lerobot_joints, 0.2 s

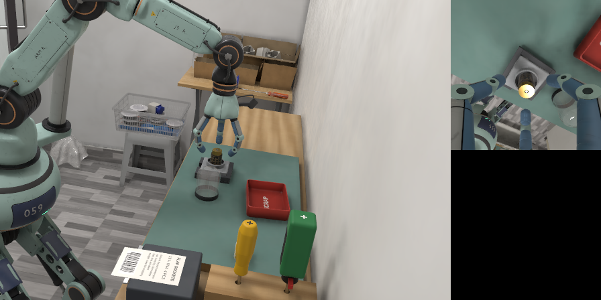R joints -28 21 81 -6 68 93, 468 240 104, 1 0 -100, 45 -89 0, 70, tips 0 -43 147, 37 21 146, -37 21 146. Torso joints 159. Base. Camera 980 -694 606, -42 80 -43, 85 51 12
{"j1.pos": -27.9, "j2.pos": 20.5, "j3.pos": 81.3, "j4.pos": -6.0, "j5.pos": 67.9, "j6.pos": 93.1, "grip.pos": 49, "thumb_x.pos": 0.0, "thumb_y.pos": -42.7, "thumb_z.pos": 146.7, "index_x.pos": 37.1, "index_y.pos": 21.4, "index_z.pos": 146.4, "middle_x.pos": -37.3, "middle_y.pos": 21.1, "middle_z.pos": 146.3, "t1.pos": 159.3, "forward.pos": 0.0, "left.pos": 0.0, "turn_left.pos": 0.0}

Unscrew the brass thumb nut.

{"j1.pos": -27.7, "j2.pos": 20.7, "j3.pos": 82.1, "j4.pos": -5.8, "j5.pos": 66.8, "j6.pos": 92.8, "grip.pos": 49, "thumb_x.pos": 0.0, "thumb_y.pos": -42.7, "thumb_z.pos": 146.8, "index_x.pos": 37.4, "index_y.pos": 21.6, "index_z.pos": 146.4, "middle_x.pos": -37.6, "middle_y.pos": 21.2, "middle_z.pos": 146.3, "t1.pos": 159.3, "forward.pos": -0.2, "left.pos": -0.1, "turn_left.pos": 0.0}
